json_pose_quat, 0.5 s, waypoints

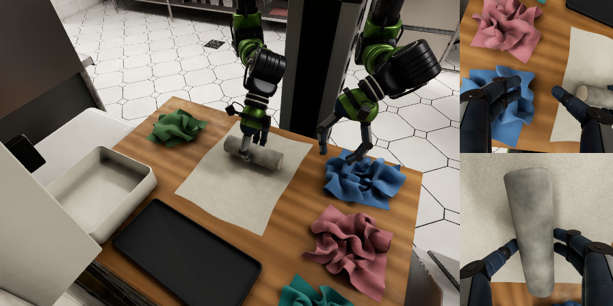R 480 4 38, 5 0 -100, -100 1 -5, 45, tips 0 -32 145, 12 31 146, -12 31 146. L 464 220 113, 50 -5 -86, 12 -98 13, 44, tips 0 31 145, 12 -30 146, -12 -30 146. Base. Camera 960 251 600, -57 -39 -72, -50 87 -7
{"right": {"position": [0.480, 0.004, 0.038], "rotation": [0.017, -0.704, 0.710, -0.019], "gripper": 0.045, "thumb": [0.000, -0.032, 0.145], "index": [0.012, 0.031, 0.146], "middle": [-0.012, 0.031, 0.146]}, "left": {"position": [0.464, 0.220, 0.113], "rotation": [0.046, 0.962, 0.074, 0.258], "gripper": 0.044, "thumb": [0.000, 0.031, 0.145], "index": [0.012, -0.030, 0.146], "middle": [-0.012, -0.030, 0.146]}, "base": [0.000, 0.000, 0.000]}

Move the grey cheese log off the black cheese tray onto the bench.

{"right": {"position": [0.480, 0.002, 0.031], "gripper": 0.031, "thumb": [0.000, -0.017, 0.141], "index": [0.012, 0.018, 0.143], "middle": [-0.012, 0.018, 0.143]}, "left": {"position": [0.463, 0.220, 0.113]}}
